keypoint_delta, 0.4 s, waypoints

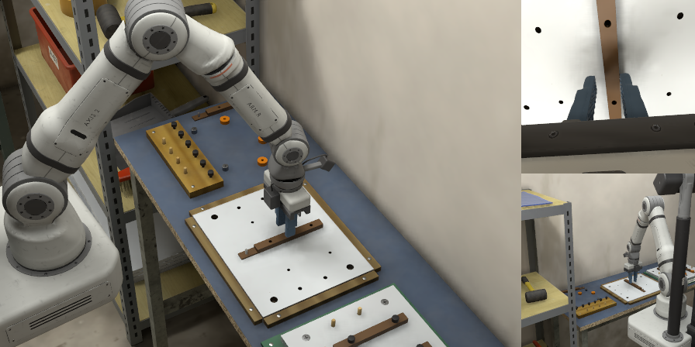R 54 1291 1263, 0 100 0, 48 0 -88, 27. Base. Camera 1344, 0 67 74, 100 0 0

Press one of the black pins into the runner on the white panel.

R393478623499499499499499499 B500500500
